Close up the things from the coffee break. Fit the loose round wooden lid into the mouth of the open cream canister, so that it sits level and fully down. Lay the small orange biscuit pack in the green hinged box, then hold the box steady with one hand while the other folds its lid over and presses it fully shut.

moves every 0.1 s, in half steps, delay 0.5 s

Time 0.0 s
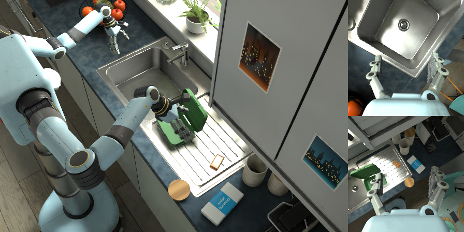C554 R518783442564577503510496401104e442736371 L432860624534593483459498409104e354825583

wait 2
R504510500
R512524499503502499500
R520544497504504500500 L500498500
R525562495506506501500
R530582491506508501500
R530600487506510501500
R527620480508512502500
R521638468508512502500
R510656456507514504500e505578491
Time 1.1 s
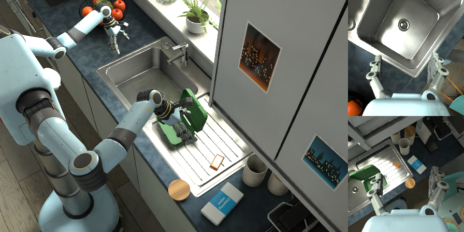C554 R520788442564577503509497400104e444740371 L432860624534592483459498409104e354825583

R495670441505514503500e498578490
R480680431504512505500e485576485
R469686427506502501500e468592476
R474666438510482494500e453596470 L498500499
R486626463511462483500e441590471
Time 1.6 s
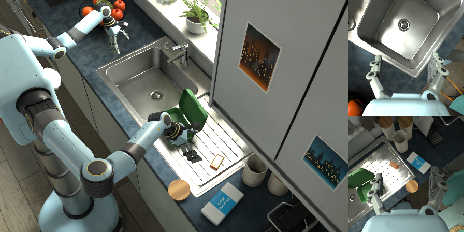C554 R528818436563578502499504400104e448752372 L432860624534592483459498409104e354825583

R493584487510448478500
R487562502507444474500
R477552506505446473500
R461552502504448475500
R448552499501452478500
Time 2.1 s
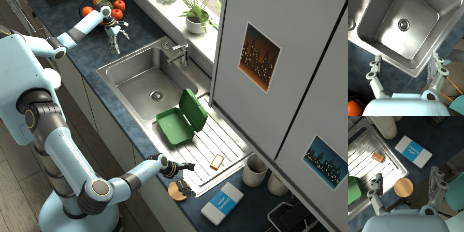C554 R524858422563578506498509400104e443774367 L432860624534592483459498409104e354825583

R441548500500456479500
R440544502501462482500
R441538500501468485500
R445532500501474489500
R455522499501480494500
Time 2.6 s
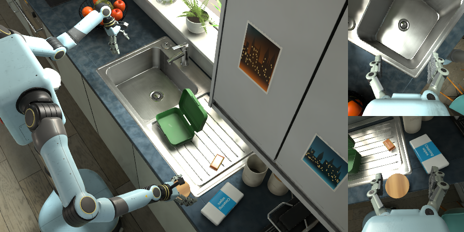C554 R519877420566562542548509413104e429791363 L432860624534592483459498409104e354825583

R469514499500486496500
R484508500
hold
hold
hold
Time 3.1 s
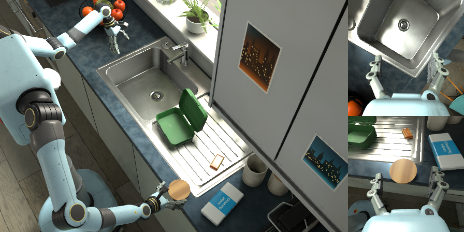C554 R504887420558554561572501430104e417802363 L432859624534592483459498409104e354825583

hold
R515516515497492494500
R530536529495484488500
R538548539496482486500
R535544537495486488500
R529536534496490491500
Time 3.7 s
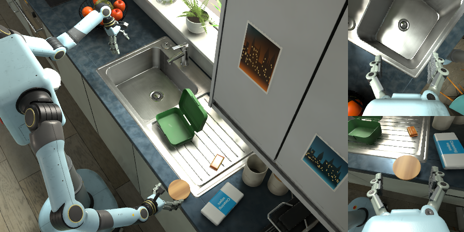C554 R502889420556553563575500433104e415804363 L432860624534593483459498409104e354825583

R520526527
R514518521
hold
R503502504
hold
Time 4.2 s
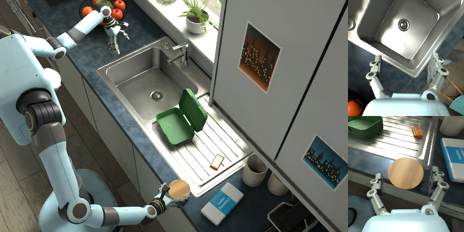C554 R508897427554550568581492442104e415820374 L432860624534593483459498409104e354825583

hold
R500498500498500499460
R500498500498500499460
R500498500500500500460
R498500499500500500460
R498500499500500500490
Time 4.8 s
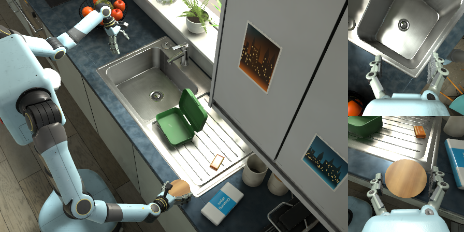C554 R511901431553550569582490444104e417826382 L432860624534593483459498409104e354825583

R500500500500500500490
R500500500500500500490
hold
hold
hold
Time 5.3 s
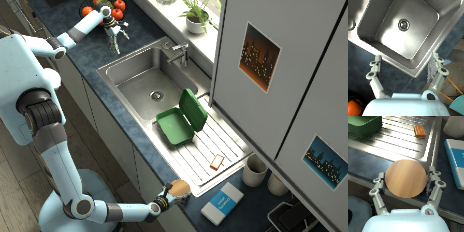C554 R512901431553550568582489444094e417826381 L432860624534593483459498409104e354825583

hold
R503470499 L511506483494508490500
R509442500500502500500 L523514465490516481500
R537430506499508502500 L529520454485518476500
R568440514501516503500 L529518454485518476500
R595446517501522503500 L530518457485520476500
R606450518499526502500 L533518456484520475500
R609448517496526503500 L529518454484520475500
R609448517496526503500 L526516455484520475500
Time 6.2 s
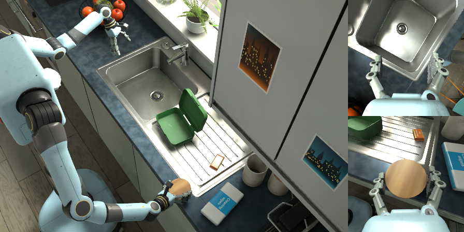C554 R512896431554550568582489443094e418822377 L434861621538590478455497411104e353826582

R607448516496528503500 L528516456485520476500
R607452516498528504500 L527516458487518477500
R610450516499528502500 L517510473492510485500
R610450516497528501500 L506504489497504494500
R607450516496528503500
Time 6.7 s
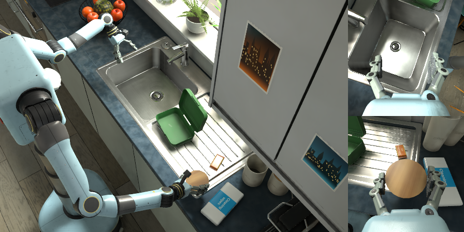C554 R532883435562552559572491431094e428821382 L441865611549578461441497419104e354827580

R601452515496526503500
R567468511497518501500
hold
R500500500 L496498498
hold
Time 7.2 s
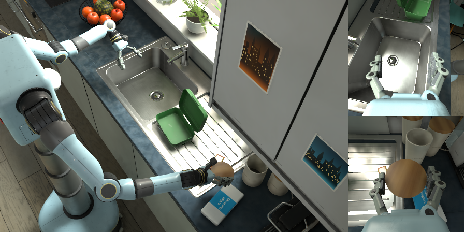C554 R562870440573554541554491416094e443822400 L447869602555564447430501428104e356827579

hold
hold
hold
R498498499
hold
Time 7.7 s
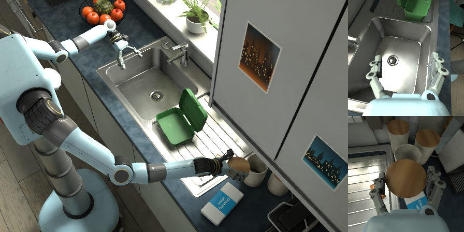C554 R575863442577555531543491410094e453819413 L447869602555564447430500428104e357827579

Re500508496 Le501510503
Re500514491 L500498500e499516502
Re499520488 Le499522502
Re499520488 Le499522502
Re499522488 Le498526504
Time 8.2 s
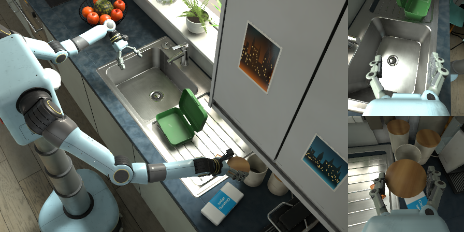C554 R575863442577555531543490410094e453819413 L447869602555564447430500428104e356827579

Re500524487 Le500530504
Re501528485 Le500532504
R498498499e501530485 Le500534504
Re501530485 Le501536507
Re503530486 Le501536507
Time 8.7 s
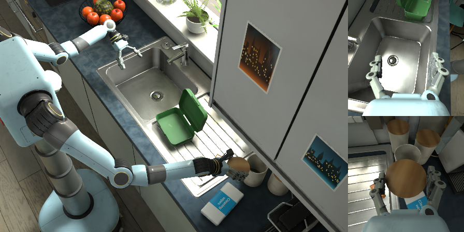C554 R575863442577556531543490410094e453822411 L447869602555565447430500428104e356831579

Re505530487 Le502536508
Re505530487 Le502536508
Re505530487 Le504536509
Re507530488 Le504536509
Re507530488 Le506534510
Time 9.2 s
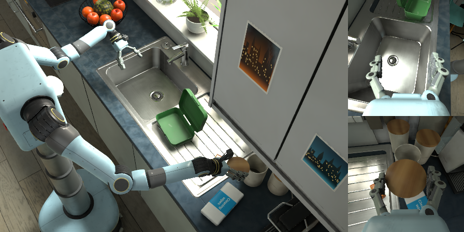C554 R575863442577556531543490410094e453829408 L447869602555565447430500428104e356839580

Re507528490 L500498500e506534510
Re507528490 Le507532508
Re507528490 Le507532508
Re507528490 Le509532509
Re509528491 Le508532511
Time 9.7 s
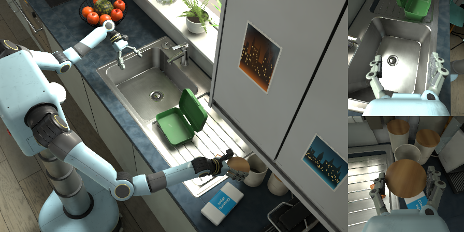C554 R575863442577556531543491410094e454837405 L447869602555565447430500428104e356848581

Re508528493 Le508532511
Re510528494 Le508532511
Re510528494 Le510532512
Re510528494 Le510532512
Re509528496 Le510530510
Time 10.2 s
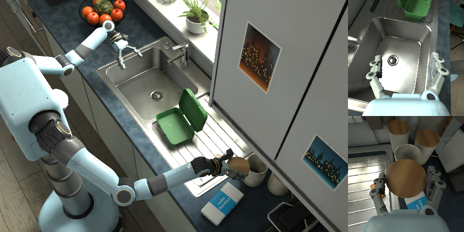C554 R575863442577555531543491410094e456844402 L447868602555565447430500428104e358857584

R498500499e511526497 Le510528510
Re511524497 Le510526510
Re508520498 L498500499e509522509
Re507516499 Le506516506
Re506512501 Le506512506
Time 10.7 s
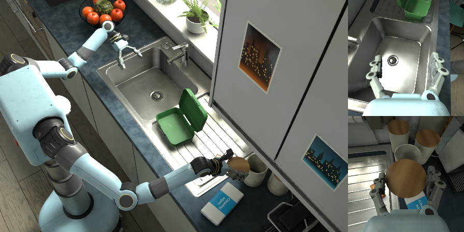C554 R575863442577555531543491410094e458851401 L447868602555565447430500428104e360865586

L500502500
Re504508502 Le504508502
hold
hold
hold
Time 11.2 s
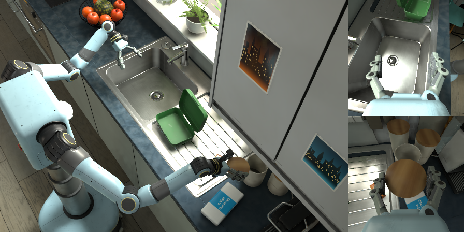C554 R575863442577556531543491410094e460857400 L447868602555565447430500428104e362871588

L498500499
hold
hold
R533500511503500495500
R565498523505500487500
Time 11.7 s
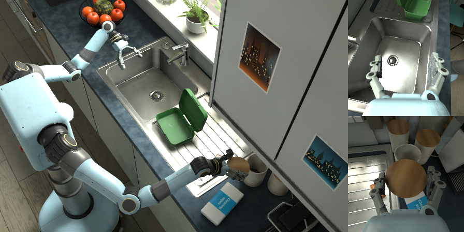C554 R575863442577555531543491410094e460858400 L447869602555564447430500428104e363872589

R584498534508500481500
R585498532507502479500
R584496529507504479500
R578496528506504480500
R549506522
R519516510
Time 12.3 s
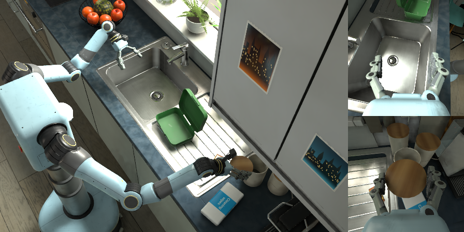C554 R581863444579552533543491410093e463859407 L447869602555564447430500428104e362872589

R495516497
R484512491
R480506491
R480504494
R485502494
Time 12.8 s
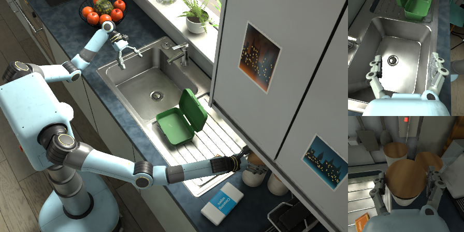C554 R600864451586538534541490409093e472851426 L447869602555564447430500428104e362872589

R491502495
R496500498
R502500501
R504504502497500510500
R504510502492500519500
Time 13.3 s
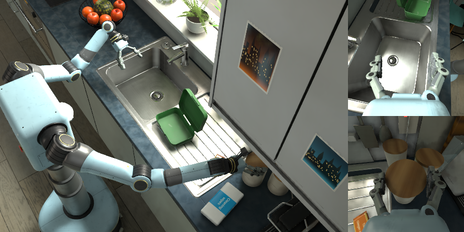C554 R598867450586538534540489409094e470856423 L447869602555564447430500428104e362872589

R504510502490500522500
R502512501491500520500
R500508500495500513500
hold
hold
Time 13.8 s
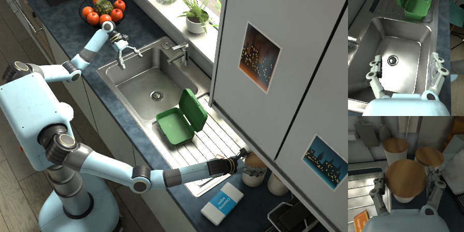C554 R597868450585540534541490409093e470855423 L447869602555564447430500428104e363872589

R498504499499500502510
hold
hold
hold
R495494497
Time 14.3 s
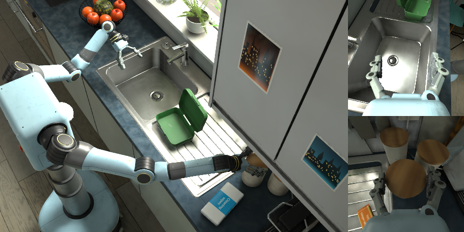C554 R598869450579553531542490410093e474848428 L447869602555564447430500428104e363872589

R471478487
R443464476
R421462474500494500500
R415474484499486502500
R416504505495474504500
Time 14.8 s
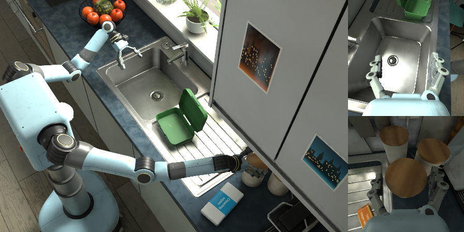C554 R598870450579553531542490410104e474847428 L447869602555564447430500428104e362872589

R416532525494466506500
R424554541494460506500
R431562549494458506500
R437568555492458507500
R436568556492458507500
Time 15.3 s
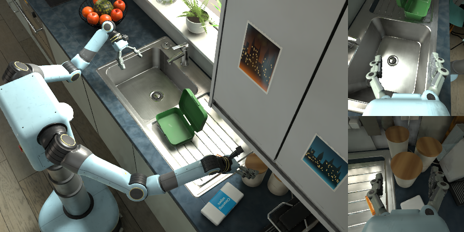C554 R584863446578554533545490411104e466858412 L447869602555564447430500428104e363872589

R434566555494458508500
R439562551494462506500
R460540533496474503500
R484516514499488502500
R496500503
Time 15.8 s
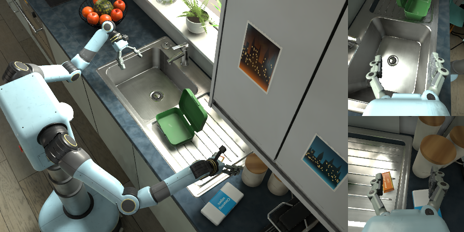C554 R566876455562559551570487430104e458863401 L447869602555564447430500428104e363872589

hold
hold
hold
R508526515500502500476
R513550532
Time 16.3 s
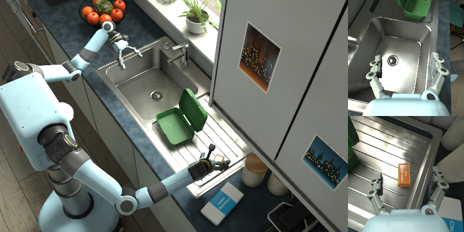C554 R555888465546564562586487450104e456867402 L447869602555564447430500428104e363872589

R514558533
R509544521
R506532510
R503526506
R502516505
hold
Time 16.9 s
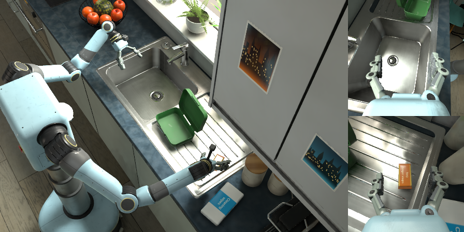C554 R556891467546564562586487450101e456870407 L447869602555564447430500428104e362872589

R498500499
hold
hold
hold
hold
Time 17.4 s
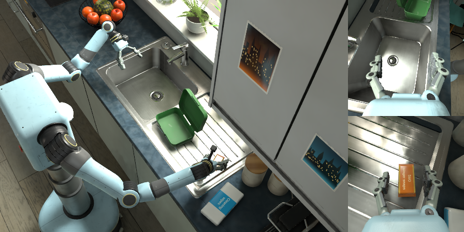C554 R558901472546564562586487450080e456873413 L447869602555564447430500428104e362872589

R499498497
hold
hold
hold
R500498500500500500460
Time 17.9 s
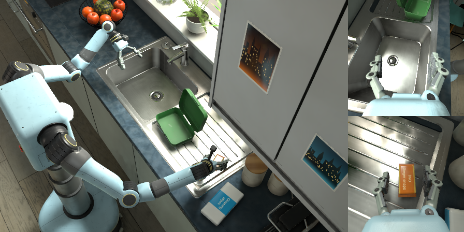C554 R558901472546564562585487450080e456873413 L447869602555564447430500428104e362872589

R500498500500500500460
R500498500500500500460
R497498501500500500460
R497498501500500500460
R498498499500500500460
R501500498500500500490
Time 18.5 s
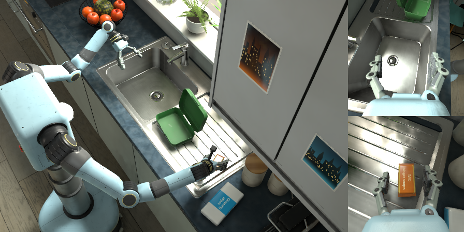C554 R558901471546564562585487450080e456873413 L447869602555564447430500428104e362872589

R500500500500500500490
R500500500500500500490
hold
hold
hold
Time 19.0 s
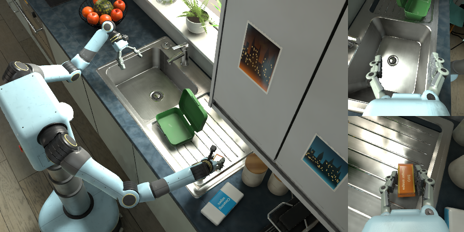C554 R558901471546564562585487450043e456873413 L447869602555564447430500428104e362872589

hold
R492468494
R485440490
R465432497500498500500
R446450516500494500500
R422472535500492500500
R407484550502490501500
R400488555502488501500
R403488559502488501500
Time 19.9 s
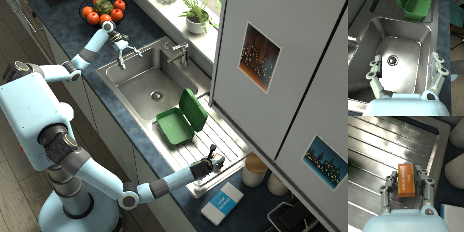C554 R557898471546564561585487449043e456871410 L447869602555564447430500428104e363872589

R407488564502488501500
R412490571502488501500
R420488577500488500500
R425488585500488500500
R431486590502488501500
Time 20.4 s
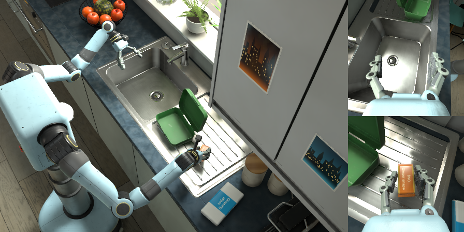C554 R538888479543564564588487454043e449873400 L447869602555564447430500428104e362872589

R437488593502488501500
R440488595500490500500
R445488591500490500500
R463490560
R485494524
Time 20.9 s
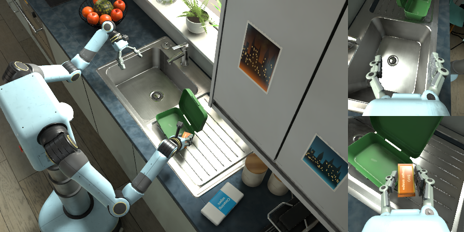C554 R517886497537564568592487463043e444883408 L447869602555564447430500428104e363872589

hold
R501500498
hold
hold
hold
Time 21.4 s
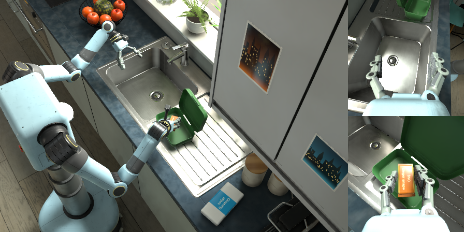C554 R503883518531564571595487470043e437893435 L447869602555564447430500428104e363872589

R508532506
R518566514501498498500
R518578517
R514564512
R506546506
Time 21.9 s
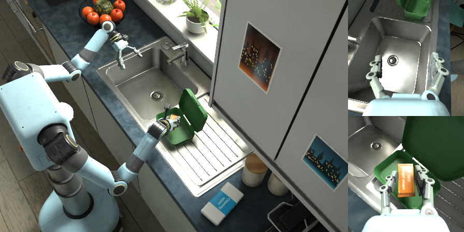C554 R503883519530564571595487471043e437893435 L447869602555564447430500428104e362872589

R502534501
R501518498
hold
hold
R498504499498500499514 L500500500500500500460
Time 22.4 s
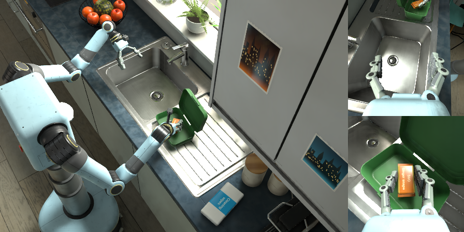C554 R506895521530563571595487472043e433895437 L447869602555564447430500428104e362872589

L500500500500500500460
R500500500500500500500 L500498500500500500460
L498498499500500500460
L498498499500500500460
L498500499500500500463
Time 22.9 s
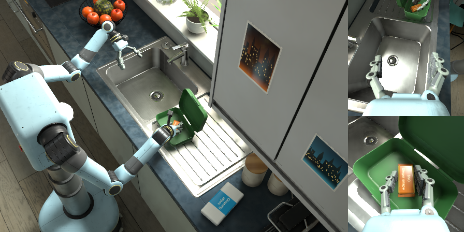C554 R507900522530563571595487471043e431896437 L447869602555564447430500428104e362872589

hold
hold
R498494499 L502500496
R493466496 L510504485500504500500
R488438493 L520508472500510500500
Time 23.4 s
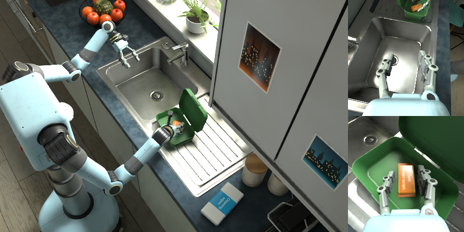C554 R507901522530563571595487471057e431896437 L447869602555564447430500428053e362872589

R489428492503504504500 L523508465500512500500
R493438492507510508500 L524508463502512501500
R502452496509518516500 L524510463502510501500
R510462498511524522500 L526510464502510501500
R514470499514528525500 L526510464500510500500
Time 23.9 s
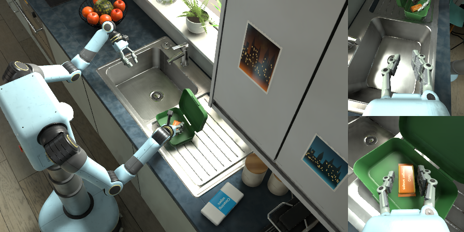C554 R506900522530563571595487471057e432896437 L447869601555564447430500428030e363873588

R514472499515530524500 L523510465500512500500
R514474499515530524500 L523510465500510500500
R513472500514530525500 L523510465502510501500
R514470499514530525500 L524510463502510501500
R514472499514530525500 L524510463500512500500
